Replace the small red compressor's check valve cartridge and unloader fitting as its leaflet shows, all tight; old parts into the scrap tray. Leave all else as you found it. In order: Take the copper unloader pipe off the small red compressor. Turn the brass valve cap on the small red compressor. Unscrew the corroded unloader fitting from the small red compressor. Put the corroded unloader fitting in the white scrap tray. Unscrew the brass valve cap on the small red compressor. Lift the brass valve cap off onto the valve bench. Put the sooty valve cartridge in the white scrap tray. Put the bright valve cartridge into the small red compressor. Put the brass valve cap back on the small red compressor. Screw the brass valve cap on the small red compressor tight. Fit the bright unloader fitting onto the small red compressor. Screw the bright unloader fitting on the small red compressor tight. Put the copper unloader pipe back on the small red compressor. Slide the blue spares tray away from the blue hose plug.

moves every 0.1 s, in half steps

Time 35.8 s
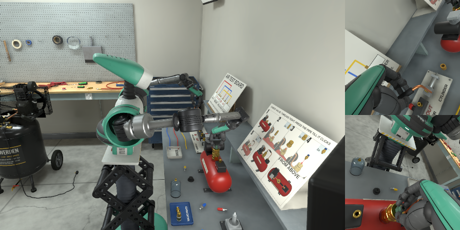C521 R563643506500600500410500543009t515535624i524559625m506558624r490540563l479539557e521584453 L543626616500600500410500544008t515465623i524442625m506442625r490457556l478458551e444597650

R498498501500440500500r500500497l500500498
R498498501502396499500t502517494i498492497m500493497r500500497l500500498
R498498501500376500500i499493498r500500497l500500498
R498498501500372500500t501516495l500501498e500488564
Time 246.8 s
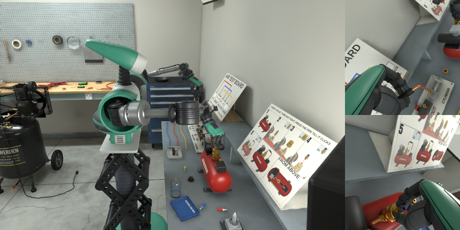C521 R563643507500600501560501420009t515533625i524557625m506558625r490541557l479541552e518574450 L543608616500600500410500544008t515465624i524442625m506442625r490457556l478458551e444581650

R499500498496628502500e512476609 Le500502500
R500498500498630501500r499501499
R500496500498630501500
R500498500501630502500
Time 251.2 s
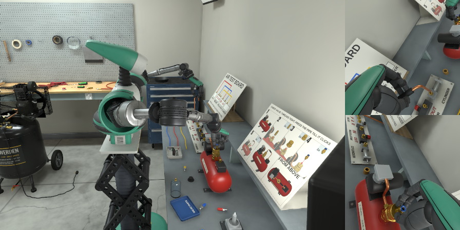C521 R563643506499600500571501571010t515533624i524558626m506558625r490540563l479539557e503565422 L543608616500600500410500544008t515465624i524442625m506442625r490457556l478458551e444581650

R500500500500570500500t501510497i498492497e506540495
R500502500499586498500t502512496m500495498r500500497l500500498e518544510
R499500498497610499500t502514496i498491497m500494498r500501497l500500498
R500500500497624499500l500500498
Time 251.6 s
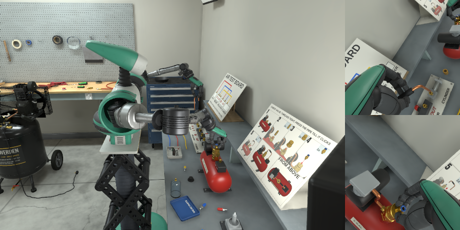C521 R563643506499600500598501518009t515533624i524558626m506557625r490540559l479540554e507572425 L543608616500600500410500544008t515465624i524442625m506442625r490457556l478458551e444582650

R500500500497628499500r500501498l500501498
R500500500498630501500r500501498e551500607
R500500500498630501500
R500498500496628502500e534504610
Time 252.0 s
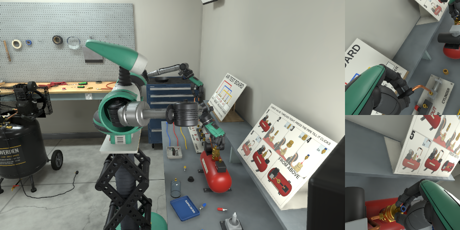C521 R563643506500600501576501435009t515532625i524557626m506557625r490541557l479541552e517573444 L543608616500600500410500544008t515465624i524442625m506442625r490457556l478458551e444581650

R498500501496628502500t503515495r499501499l500501499e523484613 Le499502498
R498498501496630502500e513478611
R499498503498630501500
R501498502500628500500
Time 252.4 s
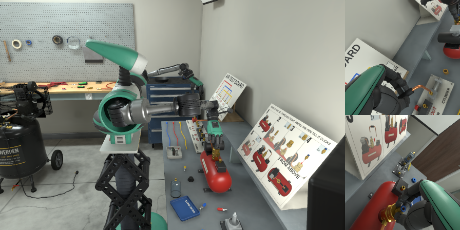C521 R563643506501600500497500400009t515533624i524557626m506557625r490542556l478542551e520572464 L543608616500600500410500544008t515465624i524442625m506442625r490457556l478458551e444581650

R501498502501628502500 Lt502488496
R501498502501628502500
R499498503500630500500
R499498503500630500500
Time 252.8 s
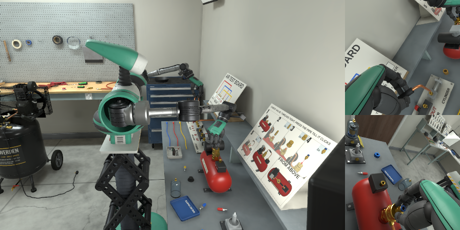C521 R562643506500600499420500440009t515533624i524557626m506557625r490542556l478542551e520581472 L543608616500600500410500544008t516465624i524442625m506442625r490457556l478458551e444581650

R501498502502628499500
R501498502502628499500e500506432
R500498500502626499500t502512496m499495497r500501500
R501496502502592499500t501505499i499496499m500498499
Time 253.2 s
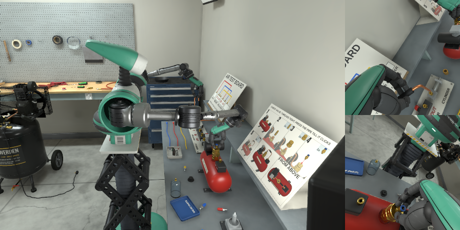C521 R563643506501600499403501524009t516533624i524558626m506557625r490542556l478542551e520584460 L543608616500600500410500544008t516465624i524442625m506442625r490457556l478458551e444581650

R501496502503544501500t500499500i500501500m500501500r500499500
Ri500501500r500499500
R501498502502498499500t500499500i500502500m500502500
R500500500500462500500t500498500i500502500m500502500
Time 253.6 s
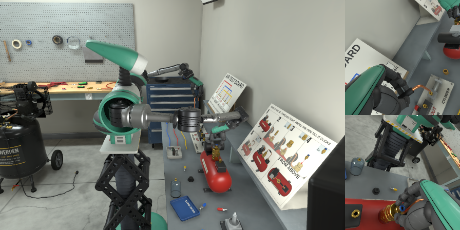C521 R563643507500600500409500542013t515532624i525560627m506558625r490541556l478542551e520584455 L543608616500600500410500544008t516465624i524442625m506442625r490457556l478458551e444581650

R499500498500414500500t500496500i500504500m500504500
R498500501500382500500t500495500i499508499m500507500r500500503l500499504
R499500503500372500500t500498500i499505499r500499503l500499503
R499500503500372500500r500499507l501498506
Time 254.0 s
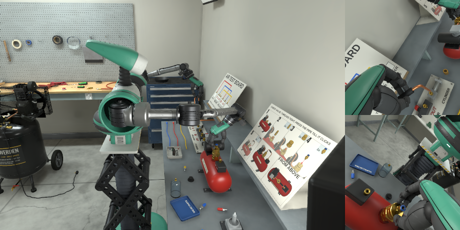C521 R563643507500600501403501474024t515527624i524567626m506565625r490541559l478541553e520583469 L543608616500600500410500544008t516465624i524442625m506442625r490457556l478458551e444581650

R498498501500370500500m500501500l500499503
R499496498499370498500i500499500l500500503
R499498498499370498500r500500502l500500502e497448475
R501500497500372500500r500500502
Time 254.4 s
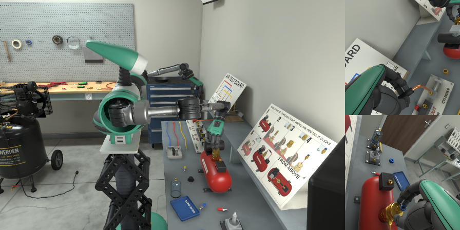C521 R563643507501600501460501408024t515528624i524566626m506566625r490540564l478540557e520576469 L543608616500600500410500544008t516465624i524442625m506442625r490457556l478458551e444581650

R499500498498372501500r500500502
R499500498500374500500l501500501
R499500498500374500500
R499500498500374500500
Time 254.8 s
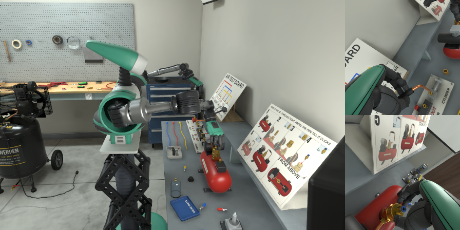C521 R563643506500600500546500411023t515528624i524566626m506566625r490540566l479539559e518567456 L543608616500600500410500544008t516465624i524442625m506442625r490457556l478458551e444581650

R497500499500374500500
R497500499503374501500
R497500499503372501500e455486397
R499500498503376501500 Lt500488496
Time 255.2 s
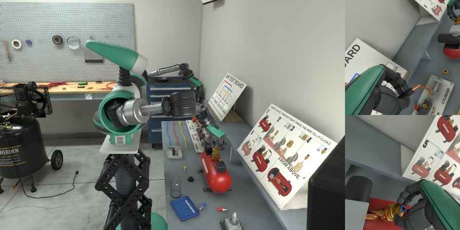C521 R563643506499600499600501491023t515528624i524566626m506566625r490540566l479540559e509562433 L543608616500600500410500544008t516465624i524442625m506442625r490457556l478458551e444581650

R499498498503380501500
R502500499503394501500t500505500i500495500m500495500e463498442
R504498498504412498500
R504498500504426500500t500505500i500494500m500495500
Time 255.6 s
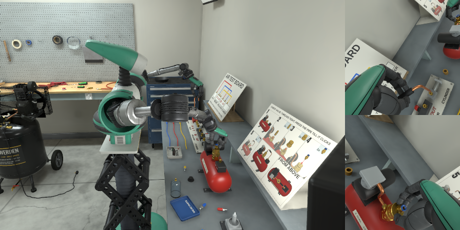C521 R562643506500600499585501553016t515531624i524562626m506563625r490540566l479540559e504562425 L543608616500600500410500544008t515465624i524442625m506442625r490457556l478458551e444581650

R504498500504434500500t500504500i500494500m500495500
R504498500503456501500t499504500i500494500m500495500
R504498498502480499500t499500500m500499500
Rt500506498i499497499m500498499
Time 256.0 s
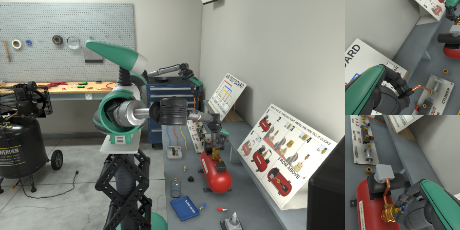C521 R563643506500600500564500577012t516532625i524558626m506559626r490540566l479540559e504564423 L543608616500600500410500544008t515465624i524442625m506442625r490457556l478458551e444581650

Rt500512496i499495498m500496498r500500497l500500498
Rm500496498
R500500500500510500500t501512497i499494498m500495498r500500497l501500497e502508499
R500500500498536501500r500500497e499512494
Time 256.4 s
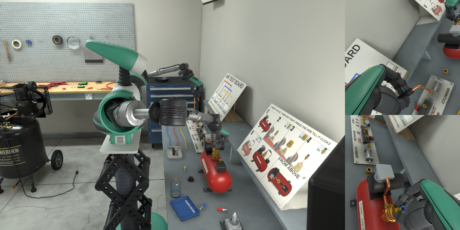C521 R563643506500600500565500576010t515533624i524558626m506558625r490540563l479540557e504565423 L543608616500600500410500544008t515465624i524442625m506442625r490457556l478458551e444581650

R498500501498558501500l501501498e504530494
R500500500500570500500t501512496i498493497r500500497l500500498e506540495
R500500500500588500500t502514495i498492497m499494497l500500498e518542511
R500500500498610501500t502515495m499493497r500501497l500500498 Le500498500
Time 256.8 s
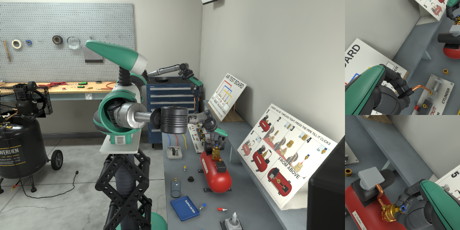C521 R563643506499600500593501538009t515534624i524558626m506558625r490540560l479540554e505571423 L543608616500600500410500544008t515465624i524442625m506442625r490457556l478458551e444581650

R500500500498624501500t502515495i498491497l500501498e550512572
R503498501497628499500r500501498l500501498
R502500499497630499500m500495498r500501498e552506606
R500500500497630499500l500501499
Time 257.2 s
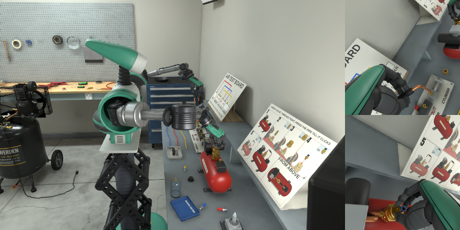C521 R563643506500600501588501453008t515534624i524557626m506557625r490541557l478541552e515573439 L543608616500600500410500544008t515465624i524442625m506442625r490457556l478458551e444580650

R500500500498628501500e534504610
R500502500497628503500r499501499l500501499e523482613 Le499502498
R500500500496628502500e512476609 Le502500499
R500498500498630501500
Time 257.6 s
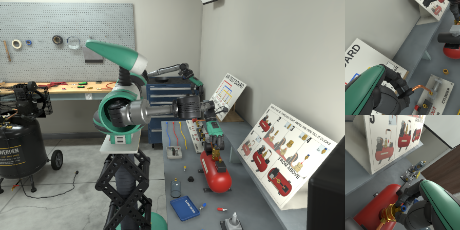C521 R563643506500600500519500402008t515534624i524557626m506557625r490542556l478542551e519571460 L543608616500600500410500544008t515465624i524442625m506442625r490457556l478458551e444581650

R501498502500630500500
R500500500501630502500
R500500500501628502500
R498500501500628500500
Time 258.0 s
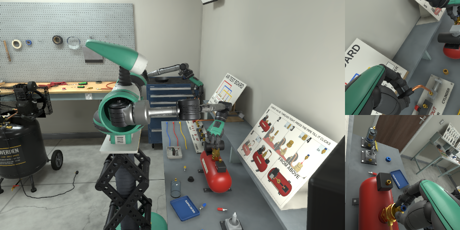C521 R563643506500600500435500424008t515535624i524557626m506558625r489542556l478542551e520580471 L543608616500600500410500544008t515465624i524442625m506442625r490457556l478458551e444581650

R498500501500628500500
R498500501500628500500
R500500500500628500500e498508433
R500500500500626500500t503513496r500501500
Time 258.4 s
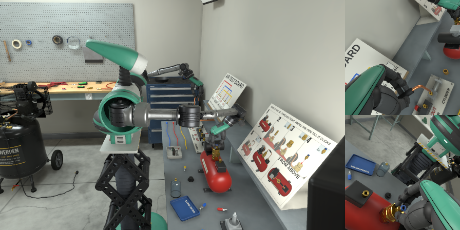C521 R563644506500600499400500503008t515535624i524558626m506557625r489542556l478542551e520584465 L543608616500600500410500544008t515465624i524442625m506442625r490457556l478458551e444581650

R501500502502592499500t501506498i499496499m500498499
R501500502502544499500t500499500i500501500m500501500r500499500
Ri500501500r500499500
R501500502500496500500t500499500i500502500m500502500
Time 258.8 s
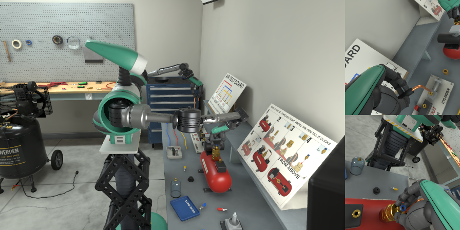C521 R563644506500600500410500543011t515533624i525559626m506558625r490542556l478542551e520584455 L543608616500600500410500544008t515465624i524442625m506442625r490457556l478458551e444581650

R501500502500462500500t500498500i500502500m500502500
R500500500502414499500t500496500i500503500m500504500
R498500501502382499500t500494500i499507499m500507500r500500503l500498504
R498500501500372500500t500496500i499507499r500499504l500499503
